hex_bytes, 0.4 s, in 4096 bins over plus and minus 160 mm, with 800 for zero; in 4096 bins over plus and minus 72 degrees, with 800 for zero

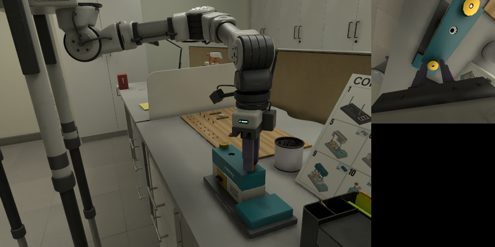R 122 264 497, 0 100 0, 48 0 88, 32. Base. Camera 382, -2 32 95, 100 7 0

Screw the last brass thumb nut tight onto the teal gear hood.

8018008007FF7F930EB65800800800
